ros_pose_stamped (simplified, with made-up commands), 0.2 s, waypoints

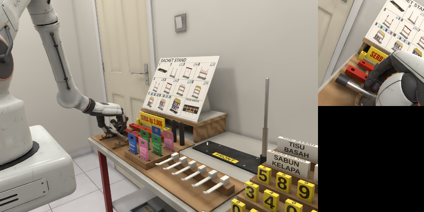R 520 446 32, 27 14 -95, 96 0 27, 25, tips 22 44 176, 33 90 178, 9 90 178, -14 57 94, -31 55 84. Base. Camera 89 -515 376, 57 79 -22, 80 -60 -7
pose: {position: {x: 0.5195, y: 0.4456, z: 0.0321}, orientation: {x: 0.690, y: 0.707, z: 0.147, w: 0.048}}
gripper: {position: 0.0248}
thumb: {thumb_x: 0.0215, thumb_y: 0.0435, thumb_z: 0.1763}
index: {index_x: 0.0333, index_y: 0.0897, index_z: 0.1781}
middle: {middle_x: 0.0087, middle_y: 0.0895, middle_z: 0.1777}
ring: {ring_x: -0.0137, ring_y: 0.0572, ring_z: 0.0935}
little: {little_x: -0.0305, little_y: 0.0552, little_z: 0.0843}
base: {forward: 0.0000, left: 0.0000, turn_left: 0.000}

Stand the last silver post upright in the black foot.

pose: {position: {x: 0.5197, y: 0.4457, z: 0.0321}, orientation: {x: 0.690, y: 0.707, z: 0.147, w: 0.049}}
gripper: {position: 0.0127}
thumb: {thumb_x: 0.0216, thumb_y: 0.0494, thumb_z: 0.1763}
index: {index_x: 0.0333, index_y: 0.0820, index_z: 0.1782}
middle: {middle_x: 0.0087, middle_y: 0.0822, middle_z: 0.1778}
ring: {ring_x: -0.0138, ring_y: 0.0574, ring_z: 0.0935}
little: {little_x: -0.0302, little_y: 0.0551, little_z: 0.0842}
base: {forward: 0.0002, left: 0.0004, turn_left: 0.000}
